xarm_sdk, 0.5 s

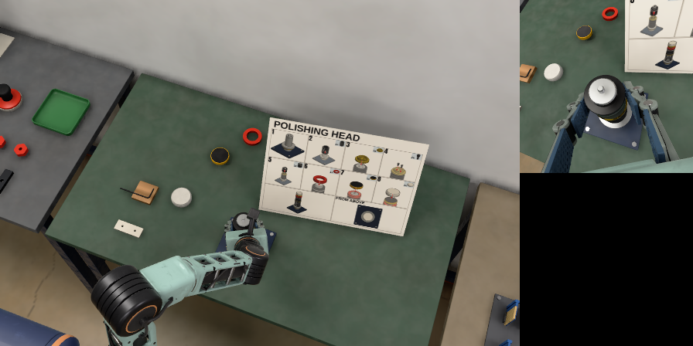R 460 -121 160, 63 21 -75, 31 -95 0, 55. Base. Camera -153 -289 1614, 47 10 -88, 20 -98 0
arm.set_servo_cartesian([460.5, -120.9, 159.6, 180.0, -41.2, 18.2])
arm.set_gripper_position(340)
base.move(0.0, 0.0, 0.0)

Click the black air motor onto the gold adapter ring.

arm.set_servo_cartesian([460.6, -120.8, 162.6, 180.2, -40.7, 18.1])
arm.set_gripper_position(280)
